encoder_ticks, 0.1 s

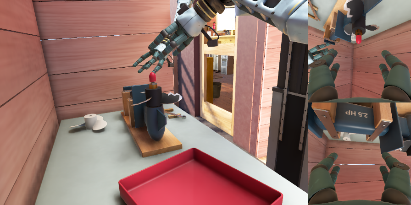R joints 10 102 -65 133 -44 -31 34, 396 -336 241, 80 17 -57, -21 98 0, 101, tips 19 -58 132, 19 59 132, -19 59 132, -19 -59 132. L joints 30 25 -65 133 11 -75 -53, 390 -66 327, 57 -53 -63, 68 73 0, 100, tips 19 58 131, 19 -59 132, -19 -59 132, -19 59 132. Torso joints 839. Base. Camera 605 536 355, -26 -92 -29, -96 29 -7
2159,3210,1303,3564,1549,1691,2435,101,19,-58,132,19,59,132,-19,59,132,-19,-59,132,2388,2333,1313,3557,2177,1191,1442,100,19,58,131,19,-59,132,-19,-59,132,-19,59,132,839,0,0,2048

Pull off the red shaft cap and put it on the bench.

2160,3210,1303,3563,1548,1693,2435,83,19,-47,131,19,49,131,-19,48,131,-19,-48,131,2454,2253,1331,3473,2291,1082,1411,82,19,47,131,19,-48,132,-19,-48,132,-19,48,132,839,0,0,2048
